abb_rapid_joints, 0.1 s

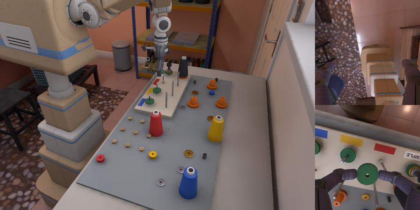R joints 0 120 -25 135 -52 5 114, 198 -474 968, -1 0 -100, 96 28 -1, 34, tips 0 -25 130, 0 25 130. L joints 119 3 -121 74 -70 35 -111, 455 133 1057, 0 0 -100, 0 -100 0, 126, tips 0 75 146, 0 -74 147. Torso joints 548. Base. Camera -658 -853 1480, 73 34 -60, 42 -91 0
T_ROB_R: MoveAbsJ [0.2,119.8,-25.3,135.4,-51.7,4.8,113.8], vmax, fine, tool0;
T_ROB_R: g_MoveTo 33.8;
T_ROB_R: Set_thumb [0.0,-25.2,129.5];
T_ROB_R: Set_index [0.0,25.2,130.2];
T_ROB_L: MoveAbsJ [119.5,3.2,-121.3,73.6,-69.6,35.4,-111.3], vmax, fine, tool0;
T_ROB_L: g_MoveTo 126.1;
T_ROB_L: Set_thumb [0.0,74.6,146.0];
T_ROB_L: Set_index [0.0,-74.1,146.5];
Set_torso [548.1];
Set_base [0.0,0.0,0.0];

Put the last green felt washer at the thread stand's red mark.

T_ROB_R: MoveAbsJ [0.4,119.9,-25.3,135.7,-51.7,4.7,113.9], vmax, fine, tool0;
T_ROB_R: g_MoveTo 30.2;
T_ROB_R: Set_thumb [0.0,-24.7,129.6];
T_ROB_R: Set_index [0.0,22.9,129.4];
T_ROB_L: MoveAbsJ [119.5,3.3,-121.3,73.8,-69.7,35.3,-111.3], vmax, fine, tool0;
Set_base [2.4,-13.9,3.4];
